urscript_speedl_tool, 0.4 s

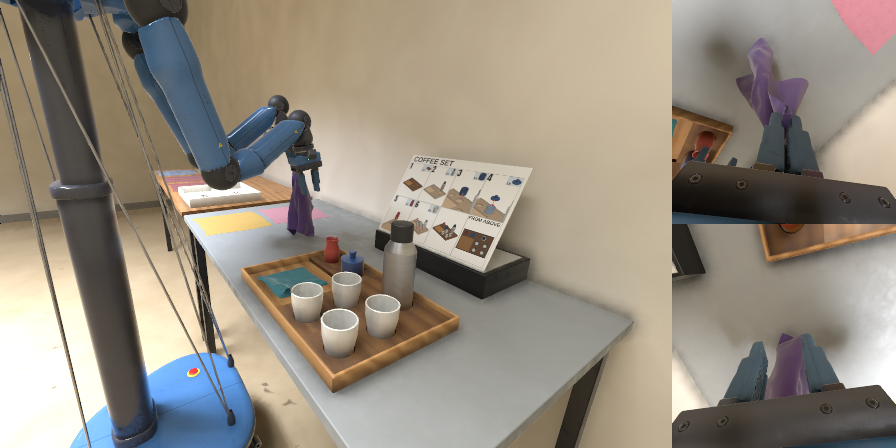R -85 212 1080, 14 99 9, -83 17 -54, 40. L -150 153 1222, 25 96 9, 53 -21 82, 8. Base. Camera 1233, 1 30 96, 100 -2 0

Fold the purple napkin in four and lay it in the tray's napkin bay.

speedl(in_tool([0.054, -0.007, 0.001, -0.08, -0.08, 0.02]), a=5) # right
rq_move(146) # right
speedl(in_tool([-0.015, 0.021, -0.030, -0.11, -0.11, -0.64]), a=5) # left
rq_move(242) # left
set_base([0.000, 0.000, 0.000])
